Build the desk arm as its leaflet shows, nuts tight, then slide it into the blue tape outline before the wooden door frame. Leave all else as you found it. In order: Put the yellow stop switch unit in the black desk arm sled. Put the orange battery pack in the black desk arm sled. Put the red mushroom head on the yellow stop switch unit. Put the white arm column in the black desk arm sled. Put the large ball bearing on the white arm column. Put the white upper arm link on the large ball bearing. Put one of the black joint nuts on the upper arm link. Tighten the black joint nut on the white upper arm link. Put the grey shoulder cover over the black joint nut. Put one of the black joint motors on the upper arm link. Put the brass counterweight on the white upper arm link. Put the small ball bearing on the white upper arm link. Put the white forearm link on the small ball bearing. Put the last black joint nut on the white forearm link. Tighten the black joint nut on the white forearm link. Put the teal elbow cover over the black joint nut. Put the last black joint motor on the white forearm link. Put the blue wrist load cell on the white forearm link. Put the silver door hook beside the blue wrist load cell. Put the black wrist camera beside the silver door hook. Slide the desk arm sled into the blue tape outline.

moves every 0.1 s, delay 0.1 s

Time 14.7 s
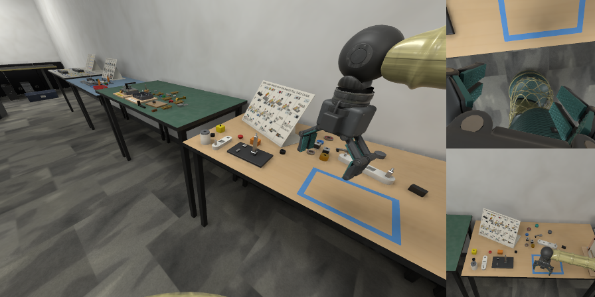C533 R567565332499600499545500411112e629512230 E564532

hold
R500499500
R500495500e500495500
R500490500e500490500
R500485500e500485500
R500482500e500482500
R500478500e500479500
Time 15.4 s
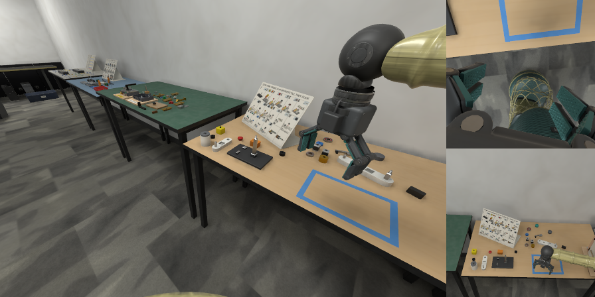C533 R567564332499600499545500410112e629510230 E564532

R499474500e499477500
R499475500e499477500
R500479500e500479500
R500479500e500479500
R500478500e500479500
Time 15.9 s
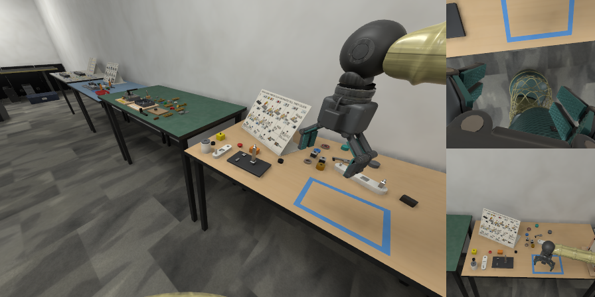C533 R567563332499600499545500410112e629510230 E564532

R499480500e500480500
R500480500e500480500
R500481500e500480500
R500480500e500480500
R500480500e500480500
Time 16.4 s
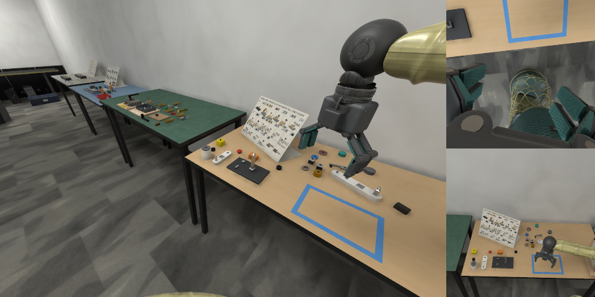C533 R567563332499600499545500410112e629510230 E564532

R500479500e500480500
R500480500e500480500
R500480500e500480500
R499480500e500480500
R499482500e500481500
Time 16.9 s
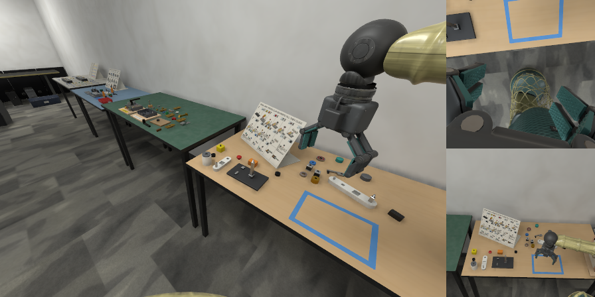C533 R567563332499600499545500410112e629510230 E564532

R500482500e500481500
R500480500e500480500
R500479500e500480500
R500481500e500481500
R500482500e500482500
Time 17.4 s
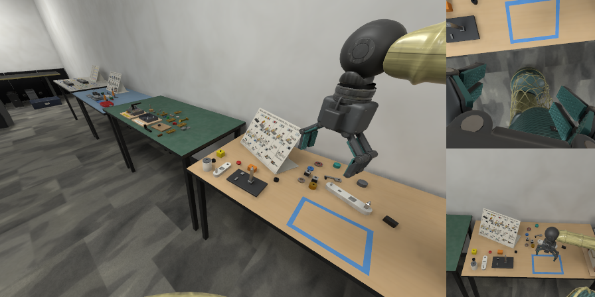C533 R567563332499600499545500410112e629510230 E564532

R500482500e500482500
R500483500e501482501
R499487500e502482501
R499492500e501488501
hold
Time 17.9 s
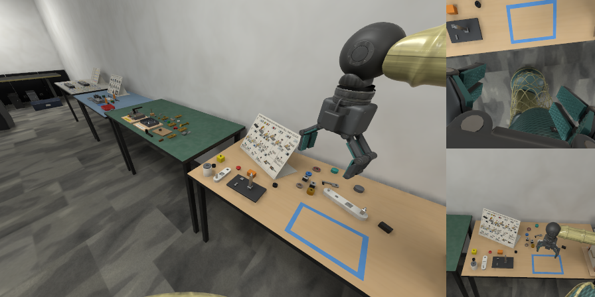C533 R567565332499600499545500411112e629512230 E564532

hold
hold
hold
hold
B500500501
B500500508
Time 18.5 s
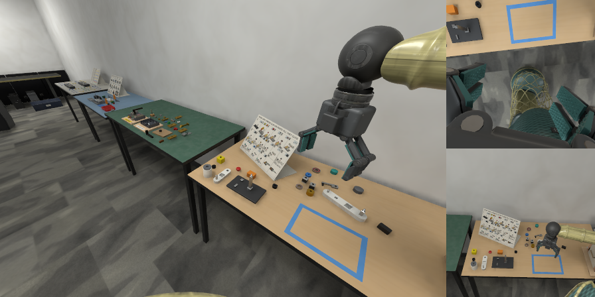C533 R567565332499600499545500410112e629512230 E564532

B500500520
B500500534
R499500502 B500500547
R499500502 B500500558
B500500566
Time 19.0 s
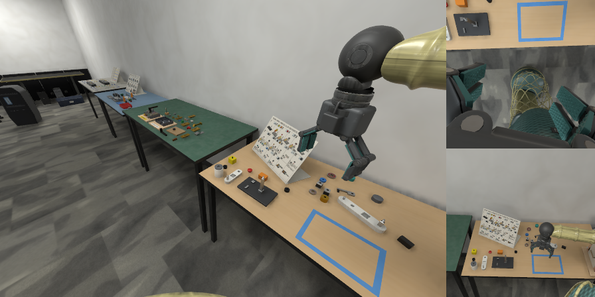C533 R567565333499600500545500410112e629512233 E564532

B500500571
R499499500 B500500573
B500500571
R499500500 B500500567
B500500560
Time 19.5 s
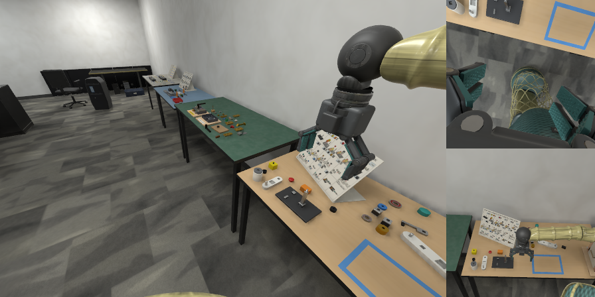C533 R566565333499600499545500410112e629512233 E564532

B500500550
B500500537
R501499499 B500500524
B501500511
R501499498 B505500509
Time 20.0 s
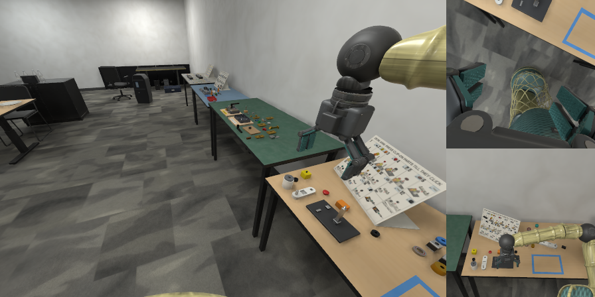C533 R567565333500600499545500410112e629512230 E564532

R501500499 B513500520
R501501502 B522501535
B530501547
R500501503 B537502556
B542502566
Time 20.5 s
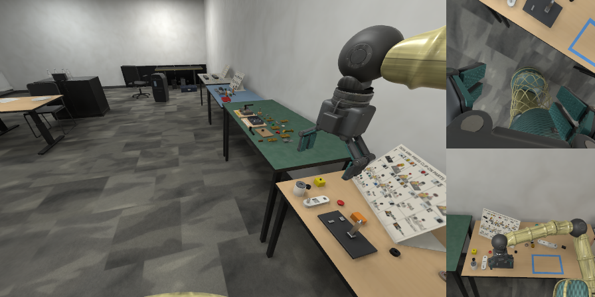C533 R567565333499600500545500410112e631512235 E564532

B544503569
B545503571
R499501502 B544503567
B540502562
B535502553
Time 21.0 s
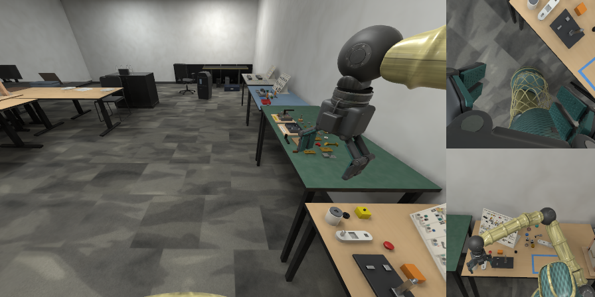C533 R566565333499600499545500411112e630512234 E564532

B528501543
B519501529
R499499498 B509501515
R499498497
hold
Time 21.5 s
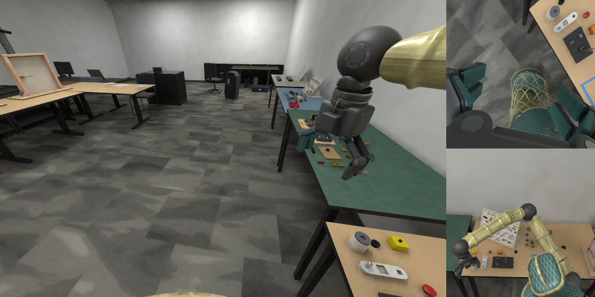C533 R566565332499600499545500411112e629512230 E564532

hold
hold
hold
hold
hold
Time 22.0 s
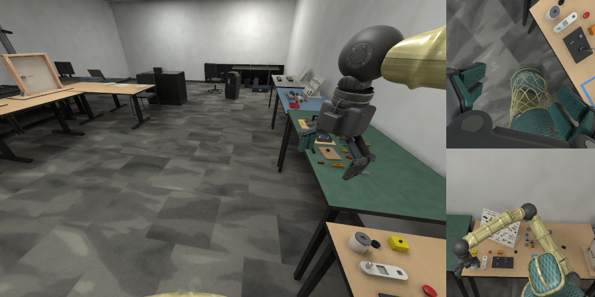C533 R567565332499600499545500410112e629512230 E564532

hold
hold
E491501
E469505
E439510
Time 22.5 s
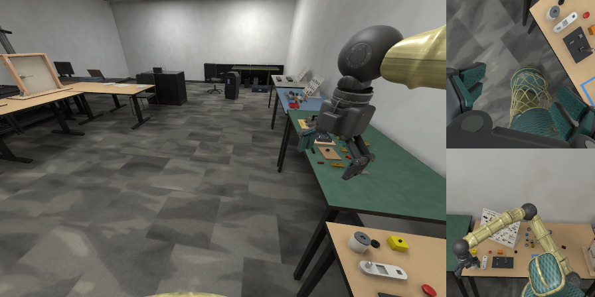C533 R565565334499600499546500411112e629512232 E562532

E408515
E381519
E360522
E348524
E346525
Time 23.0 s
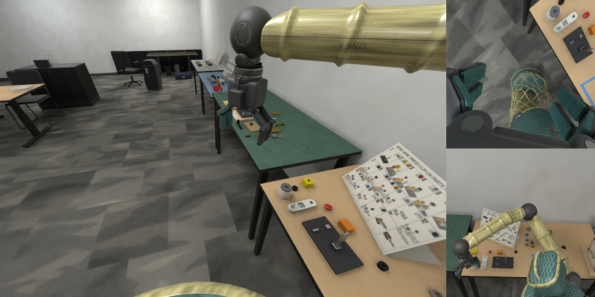C538 R496562350500600499587500451112e605509300 E530538

E355524
E373521
E400516
E432511
hold
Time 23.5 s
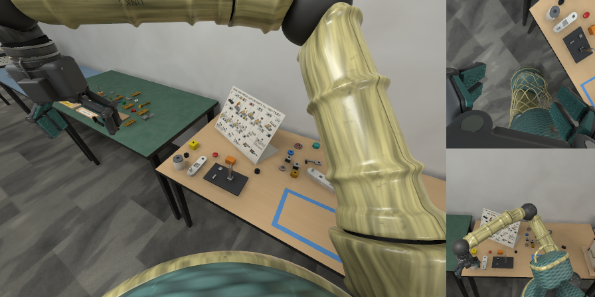C545 R417560317500600499598500519112e532507350 E489544

hold
hold
hold
hold
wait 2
R505504503
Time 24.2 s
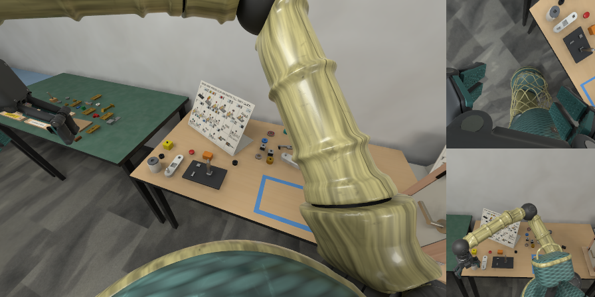C545 R410559309500600499596500528112e522506352 E484545

R512508507
R521514513
R529519518
R537525523
R542529526501500500500
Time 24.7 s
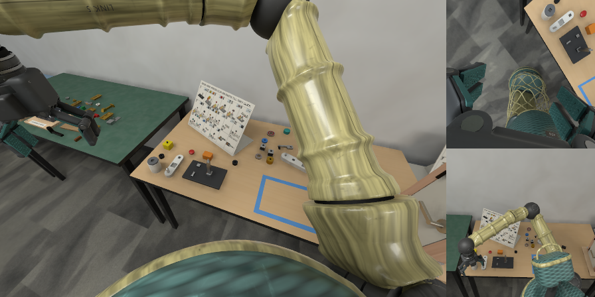C545 R420567316500600499596500528112e536512359 E484545

R544531527
R544530527
R544531528
R544530527
R544531527
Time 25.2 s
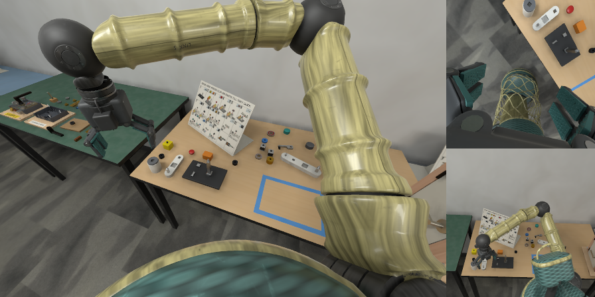C545 R444584331500600500596500528112e563523366 E484545

R544530527
R544531528
R544530528
R544531527e549527497
R543530526e547528495
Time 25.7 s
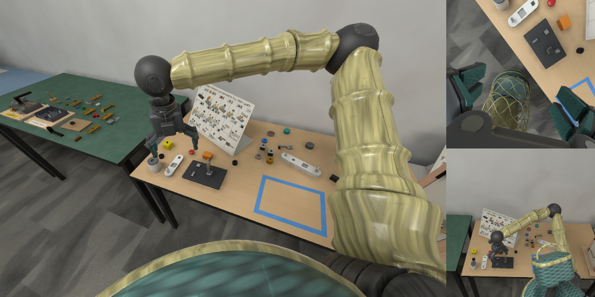C545 R469602346500600500596500528112e590537367 E484545

R539527524
R535524522
R529521518
R526520516
R523519515
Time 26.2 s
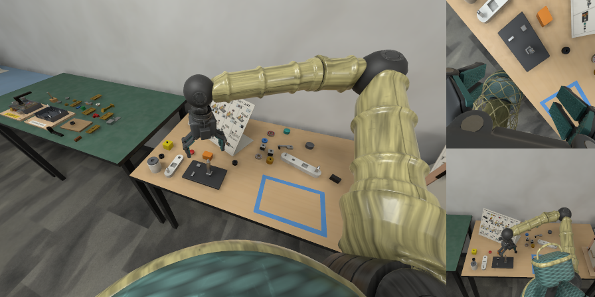C545 R489616358500600500596500528112e610548362 E484545

R521518513
R514516509
R507512505
R502506501
hold
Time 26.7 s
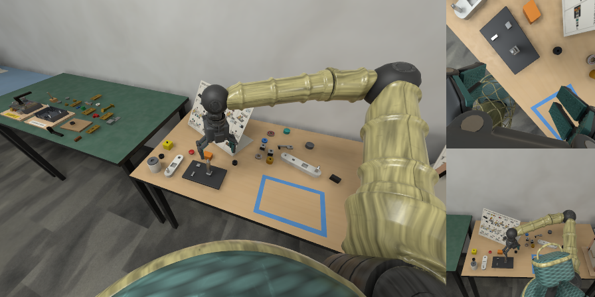C545 R497624364500600500596500528112e616552360 E484545

hold
R500500500
hold
R498500501
R495500502502501501500
R491502504504502502500
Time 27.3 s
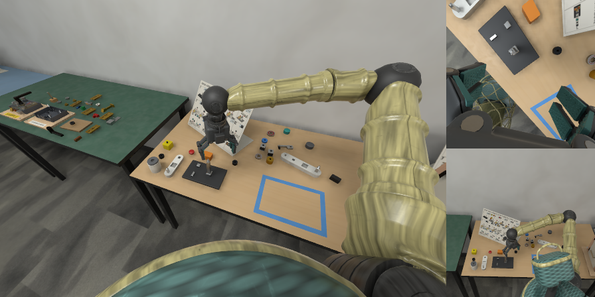C545 R496624364500600500596500528112e616552360 E484545

R487503506505503503500e493495503
R482503509506504505500e489490503
R478502511508504506500e486485503
R474503512509504507500e484481503
R471502513510505509500e481479503
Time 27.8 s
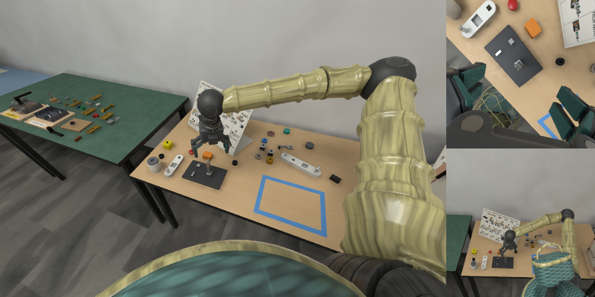C545 R487626369492599512598505521112e609546362 E484545

R468501514511504510500e480478503
R466500514511503512500e477474501
R464499513511502513500e475469499
R463497512510501514500e473468498
R463497509509500514500e472467497
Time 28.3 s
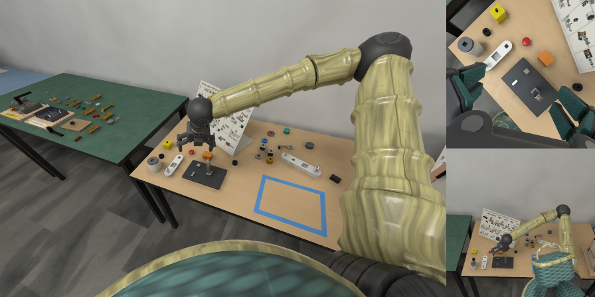C545 R469627376474591532596521518112e595531363 E484545

R465496506508497514500e470464494
R467496502506495514500e469460490
R470496497504493513500e468460488
R475497492502492511500e467461485
R481499489500491508500e466460482
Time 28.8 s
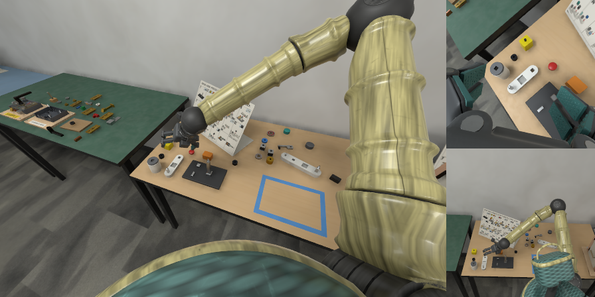C545 R451626378450578538587542528112e577510357 E484545

R487501486497490505500e465460479
R494503483495489502500e466461476
R503505482494490499500e465462474
R511507483493491495500e465463472
R517507484492493492500e465465470
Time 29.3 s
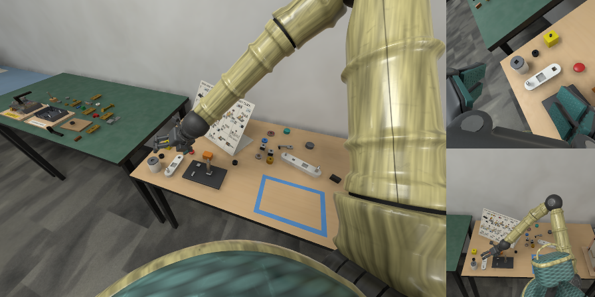C545 R448627369441578522578549539112e559490344 E484545

R523507486492495490500
R529506488492496487500e465469466
R534505491493497485500
R539503494494499484500e467474466
R540499496494501484500e471478468
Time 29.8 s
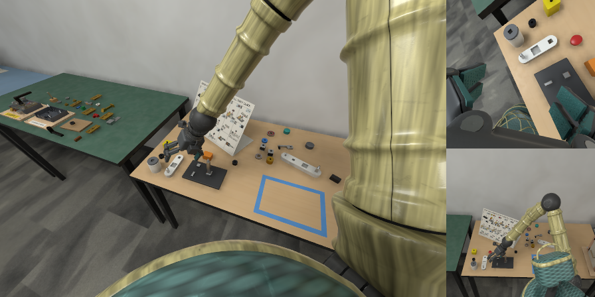C545 R464631363458590506584537540112e544475328 E484545

R540497498495502484500e472482469
R540496500496503484500e473484470
R537494501497504484500e476487473
R533492501498504486500e479489477
R529492502499504488500e482491480
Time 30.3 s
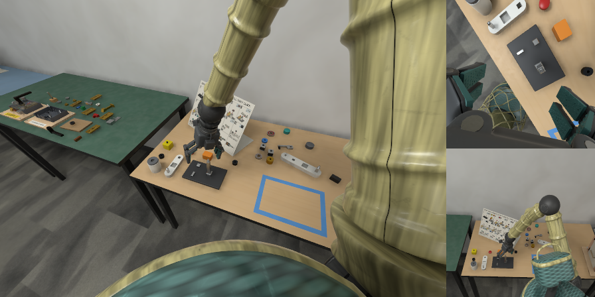C545 R486628363485599500593514533112e533466313 E484545

R525493502500503490500e484494483
R519494501500503492500e487496486
R512495500500502494500e490497491
R506497500500501496500
hold
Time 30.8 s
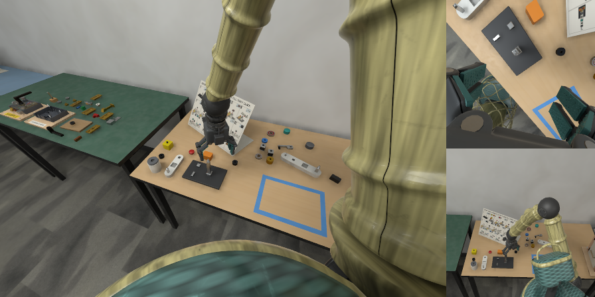C545 R497625363500600500596500528112e528464307 E484545

R500500500
hold
hold
R494502504500501500500
R488505509500503501494
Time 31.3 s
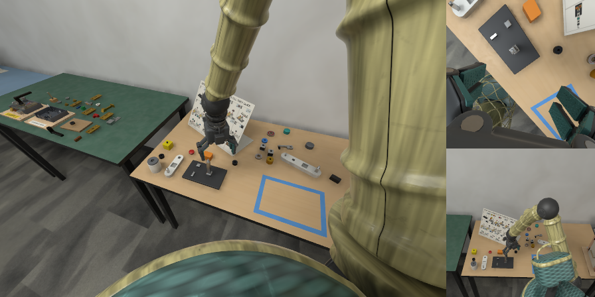C545 R496625364500600500596500527112e526465307 E484545

R480508516500505501500
R473511523500507500489
R465514529500509500500
R459517533500511500494
R457518535500512500500
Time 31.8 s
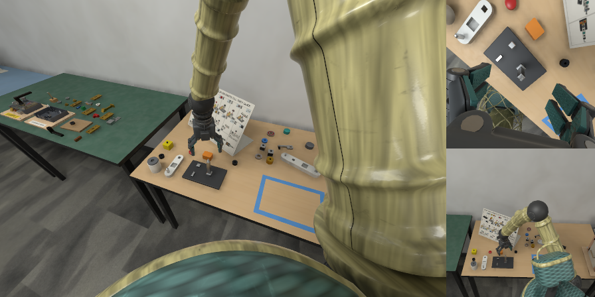C545 R480632377500600499599500512095e512475316 E484545

R456518535500512501494
R457517535501512501500
R457517536501511501495e472533519
R456517536501511501500e483535526
R456518536501512501494e491536530
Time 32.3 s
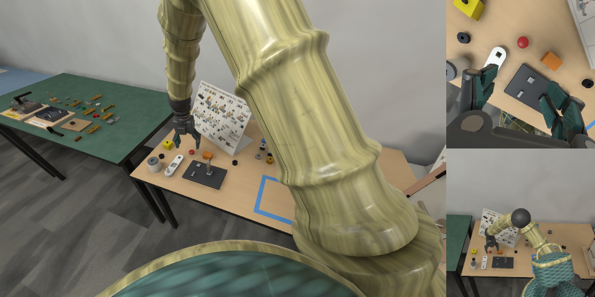C545 R456641397500600499600500490083e496493328 E484545

R457518536501512501500e493538531
R458517535501511501496e490540528
R461515532501510501500e491539525
R465514528501510500496e492537521
R470513526501509501500e492535518
